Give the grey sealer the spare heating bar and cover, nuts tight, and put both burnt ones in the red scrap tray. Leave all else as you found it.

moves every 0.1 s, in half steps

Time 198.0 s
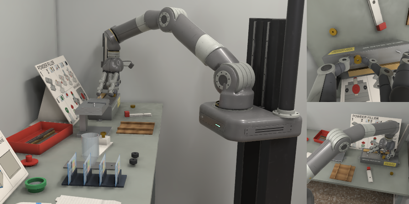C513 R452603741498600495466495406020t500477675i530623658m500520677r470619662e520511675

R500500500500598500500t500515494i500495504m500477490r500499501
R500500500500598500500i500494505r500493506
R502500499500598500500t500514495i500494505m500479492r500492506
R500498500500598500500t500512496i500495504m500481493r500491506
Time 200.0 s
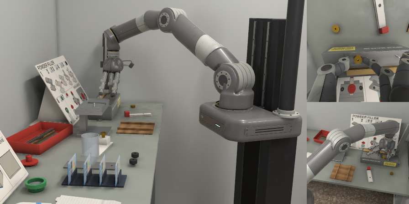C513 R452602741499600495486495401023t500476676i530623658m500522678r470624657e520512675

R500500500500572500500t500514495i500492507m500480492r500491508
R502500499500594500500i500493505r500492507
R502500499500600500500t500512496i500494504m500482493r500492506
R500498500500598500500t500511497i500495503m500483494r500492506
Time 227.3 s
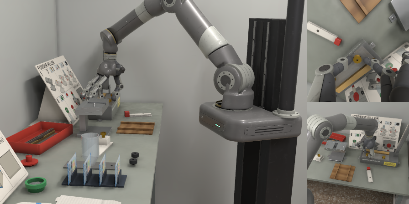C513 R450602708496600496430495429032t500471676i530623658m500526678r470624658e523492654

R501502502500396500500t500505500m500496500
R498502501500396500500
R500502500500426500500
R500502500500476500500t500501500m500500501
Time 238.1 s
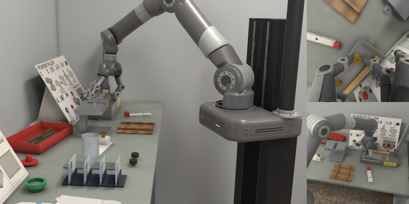C513 R450602708496600497418495444027t500474675i530608669m500524677r470610669e522491653

R500500500500396500500t500498501i500515489m500502501r500512490
R500502500500398500500t500502501i500516488m500498501r500515488
R498502501500398500500r500513489
R498502501500426500500t500504501m500496501
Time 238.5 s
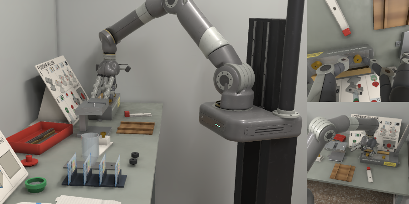C513 R449602708498600495473495404026t500474676i530623658m500523678r470620661e524493659

R500502500500476500500t500503499i500501499m500495498r500504496
R500500500500528500500t500512496i500497502m500482493r500500499
R502500499500572500500t500514495i500492507m500479492r500496503
R502498499500596500500r500494505
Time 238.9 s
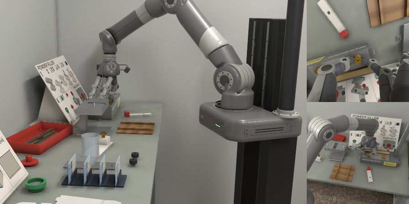C513 R450603708497600496451495413019t500478675i530620661m500519677r470615665e524493658

R502498499500604500500i500492506m500482493r500495504
R500498500500604500500t500510496i500492506m500484494r500496503
R501498497500602500500t500509497i500492506m500486495
R501498497500602500500t500508498i500492505m500487496r500497502
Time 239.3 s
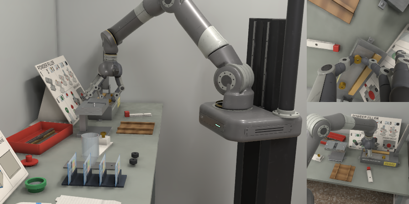C513 R450603708495600499404495474019t500478675i530611669m500520677r470610669e521491652

R499498498500604500500i500495503m500488496
R499498498500592500500t500506498i500499500m500491497
Rt500502499i500504498m500498499r500501499
R500496500500504500500t500500499m500501500r500502499
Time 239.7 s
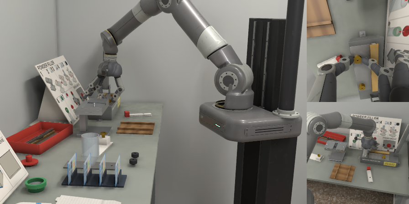C513 R450602708495600501403495524021t500476676i530609669m500520678r470609670e518491647

R500496500500492500500t500498500m500502500
Rt500497500m500503500
Rt500497500m500504500
Rm500503500
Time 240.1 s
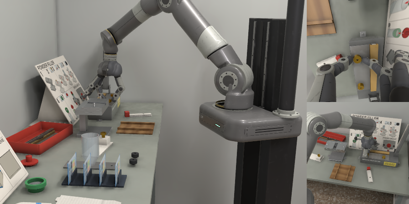C513 R449602708495600501402495521027t500473676i530610669m500524678r470610669e519491647

R502500499i500506496m500503500r500505496
R502500499500472500500t500499500i500508494r500509493
R500500500500430500500t500499500i500510492m500502500r500510492
R501500502500404500500t500499500i500509492r500509492
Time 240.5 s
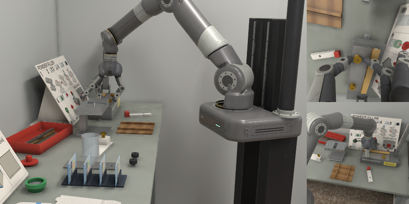C513 R450602708495600499401495486031t500472676i530618663m500526678r470619662e520491649

R501500502500398500500t500499500i500505496r500506495
R500500500500398500500t500499500i500505496r500504496
R500500500500398500500r500502498
R499500503500398500500t500505500i500504496m500496500r500501499
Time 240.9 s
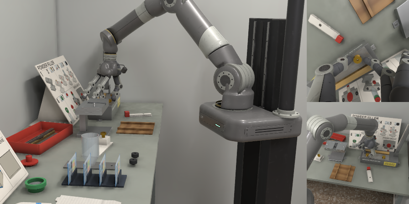C513 R450602708497600496441495419032t500471676i530623659m500527678r470624657e523492655

R498500501500396500500t500505500
R500502500500412500500m500496500
Rt500501500
R500502500500512500500t500509497i500496503m500487496r500496504
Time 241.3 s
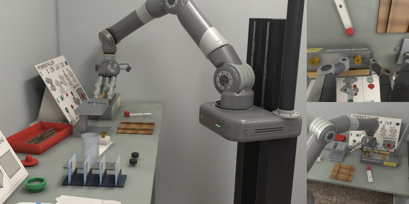C513 R450602708499600495484495401023t500476676i530624657m500522678r470625657e525494660

R499500498500562500500t500516494i500493506m500476490r500493506
R499500498500592500500t500518493i500492506m500473488r500493506
R500500500500602500500i500492506m500476490r500492506
R500498500500604500500t500514495i500492506m500480492r500492506
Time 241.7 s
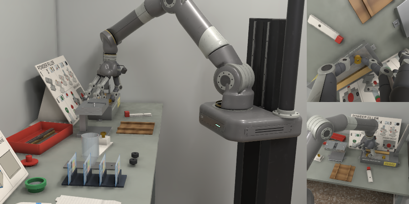C513 R450603708496600497425495434018t500478675i530615664m500519677r470616664e523492656

R500498500500604500500t500512496i500492505m500482493r500492506
R500498500501602502500t500511496i500492505m500483494r500492505
R500498500501602502500i500492505m500484494r500492505
R500498500500600500500t500509497i500494504m500487495
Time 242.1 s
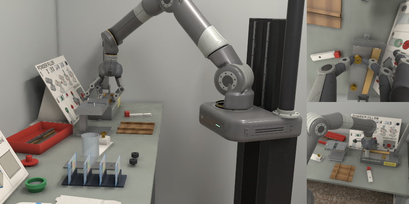C513 R450603708495600500400495498019t500478675i530606670m500520677r470607670e520491649

R500498500500562500500t500504499i500499500m500494498r500501500
R500496500500510500500t500499500i500505497m500501500r500505497
R500496500500456500500t500498500m500502500
R500498500500416500500t500497500m500502500
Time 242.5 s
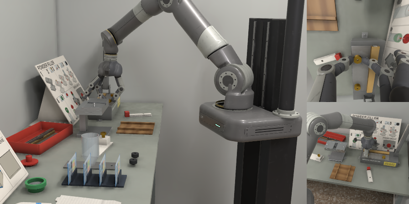C513 R450602708495600500400495502024t500475676i530608669m500522677r470610669e519490648

R501498502500400500500t500497500i500501499m500503500
R501500502500396500500
R500502500500398500500i500504498m500502500r500503498
R500500500500398500500t500498500i500510494m500502500r500509494
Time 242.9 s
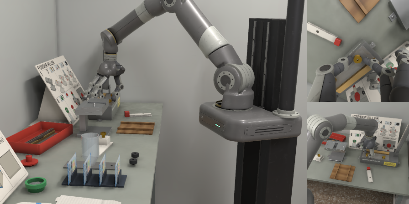C513 R450602708496600497429495430028t500473676i530612667m500524677r470612667e523491654

R500500500500396500500t500502499i500514489m500497499r500514489
R500502500500398500500t500513496i500506495m500480494r500507495
R498502501500422500500t500504501i500505495m500497501r500507494
R500502500500470500500t500504499i500505496m500494498r500502498
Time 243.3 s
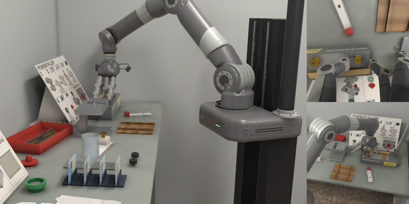C513 R450602708499600495486495401021t500477675i530618663m500520677r470623659e525494660

R500502500500522500500t500513495i500503497m500479491r500498501
R500504500500570500500t500518492i500497502m500471486r500493506
R500502500500596500500t500515494i500493505m500476489r500492506
R502502499500602500500t500516494i500494504m500474489r500492506
